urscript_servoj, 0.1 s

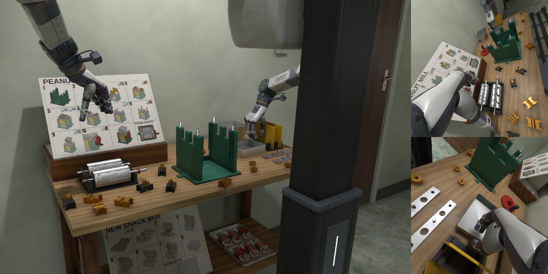R joints 35 32 -38 43 77 -73 -106, 521 -355 847, 1 -17 -98, -7 98 -17, 22, tips 15 28 124, 23 66 125, 6 65 125, -10 40 66, -22 39 60. L joints 70 88 -103 106 117 -33 -61, 408 390 1049, 0 0 -100, -57 82 0, 96, tips 15 12 123, 21 -106 124, 4 -106 125, -13 -107 122, -28 -104 102. Torso joints 925. Base. Camera -586 644 1261, 81 -52 -28, -54 -84 1
servoj([0.6116, 0.5598, -0.6648, 0.7425, 1.3474, -1.2669, -1.8503]) # right
rq_move(197) # right
set_thumb([0.015, 0.028, 0.124]) # right
set_index([0.023, 0.066, 0.125]) # right
set_middle([0.006, 0.065, 0.125]) # right
set_ring([-0.010, 0.040, 0.066]) # right
set_little([-0.022, 0.039, 0.060]) # right
servoj([1.2280, 1.5346, -1.7936, 1.8512, 2.0406, -0.5767, -1.0717]) # left
rq_move(0) # left
set_thumb([0.015, 0.012, 0.123]) # left
set_index([0.021, -0.106, 0.124]) # left
set_middle([0.004, -0.106, 0.125]) # left
set_ring([-0.013, -0.107, 0.122]) # left
set_little([-0.028, -0.104, 0.102]) # left
set_torso([0.925])
set_base([0.000, 0.000, 0.0000])

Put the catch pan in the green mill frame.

servoj([0.6439, 0.5021, -0.6644, 0.5941, 1.3450, -1.2352, -1.9406]) # right
set_thumb([0.015, 0.028, 0.125]) # right
set_index([0.023, 0.066, 0.126]) # right
set_ring([-0.010, 0.041, 0.066]) # right
set_little([-0.021, 0.039, 0.060]) # right
servoj([1.2284, 1.5331, -1.7937, 1.8502, 2.0398, -0.5774, -1.0701]) # left
